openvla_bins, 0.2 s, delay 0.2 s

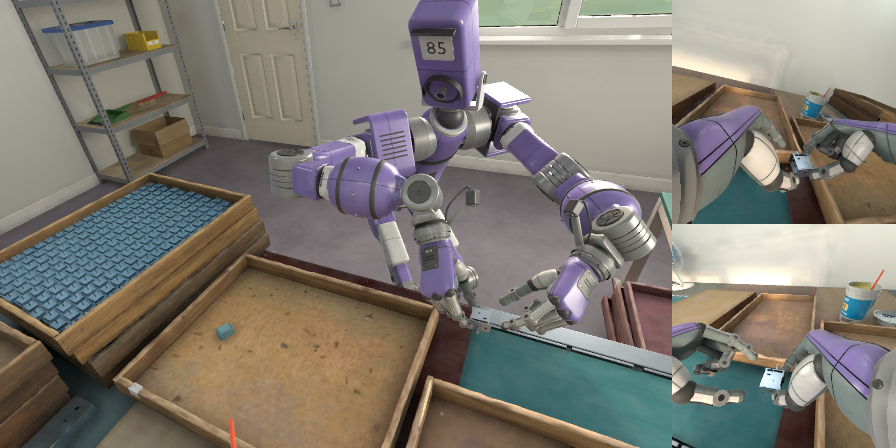R 232 155 658, 58 77 27, -45 58 -68, 15, tips 15 27 124, 16 68 125, 6 45 62, -10 43 56. L 286 145 631, -71 47 52, 30 -46 83, 29, tips 15 -16 124, 15 -77 126, 6 -44 74, -10 -40 66. Camera 1407, -8 -82 -56

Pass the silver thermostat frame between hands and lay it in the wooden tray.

128 128 128 128 128 128 0 128 128 128 128 128 128 128 128 128 128 128 128 120 133 132 128 128 128 78 128 128 128 128 128 128 128 128 128 128 128 128
